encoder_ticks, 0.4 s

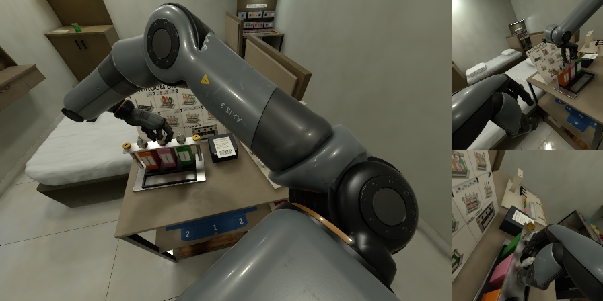R joints 119 18 -130 63 140 -99 168, 595 -110 171, -1 -1 -100, -60 -80 1, 31, tips 16 23 123, 26 71 125, 6 70 125, -14 43 57. L joints 62 74 -33 69 121 -86 -28, 617 355 304, -16 -30 -94, -68 72 -12, 12, tips 17 -26 124, 25 -67 125, 6 -44 75, -13 -40 66. Torso joints 611. Base. Head -38 48. Camera 113 -48 564, 53 -41 -74, -62 -79 0
3397,2251,572,2765,3646,925,3958,31,16,23,123,26,71,125,6,70,125,-14,43,57,2754,2895,1668,2839,3429,1068,1731,12,17,-26,124,25,-67,125,6,-44,75,-13,-40,66,611,0,0,2048,1616,2594

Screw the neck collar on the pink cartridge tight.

3513,2333,549,3080,3411,1161,3710,39,16,19,123,26,73,125,6,74,125,-14,42,61,2753,2894,1667,2839,3429,1069,1731,12,17,-26,124,26,-66,125,6,-43,75,-13,-40,66,612,0,0,2048,1617,2594
